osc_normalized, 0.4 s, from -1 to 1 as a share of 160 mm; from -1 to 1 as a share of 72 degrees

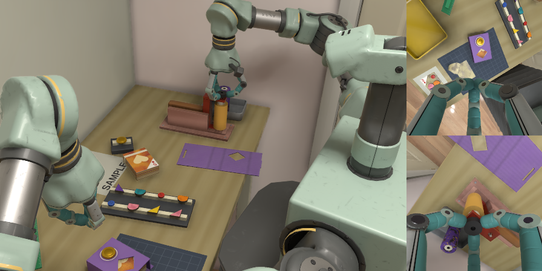R 480 -376 119, 0 0 -100, 91 42 0, 22, tips 0 -21 133, 16 9 132, -16 9 133. L 382 256 235, 7 -25 -97, 26 -93 26, 0, tips 0 7 146, 6 -5 147, -7 -4 147. Base. Camera -25 615 744, 41 -72 -56, -86 -50 2

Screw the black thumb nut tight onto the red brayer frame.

[0.003, 0.002, 0.001, 0.002, -0.003, 0.643, 0.58, 0.000, -0.020, -0.004, 0.024, 0.011, -0.002, -0.032, 0.017, -0.002, 0.000, 0.000, 0.000, 0.000, 0.000, 0.000, 1.00, 0.000, -0.007, -0.001, 0.000, 0.000, 0.000, 0.000, 0.000, 0.000, 0.000, 0.000, 0.000]
